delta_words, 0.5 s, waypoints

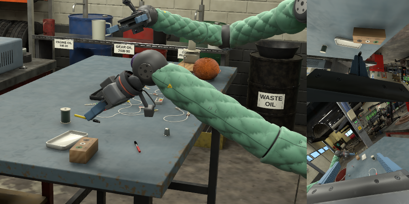R -98 224 1789, -37 7 -92, -84 39 37, 110. L -149 389 1244, -72 66 21, -35 -9 -93, 1. Camera 494, 1 27 96, 100 -3 0

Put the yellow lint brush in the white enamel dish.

R right 0 tipaway 0 L left 11 down 1 away 10 tipaway 21 ccw 31 tipright 8 close 1
